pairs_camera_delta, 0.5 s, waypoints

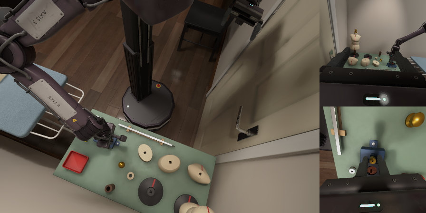R -249 169 805, -8 39 92, -17 90 -40, 23. L 292 -287 587, -45 83 -32, -88 -47 2, 110. Base. Camera 886, 8 -39 -92

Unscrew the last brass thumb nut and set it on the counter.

R: position x=+0 y=+0 z=+0 rotation rx=-5.0 ry=+24.5 rz=+57.7 | L: position x=+0 y=+0 z=+0 rotation rx=-0.1 ry=+0.0 rz=+0.0 | base forward=+0 left=+0 turn_left=+0.0
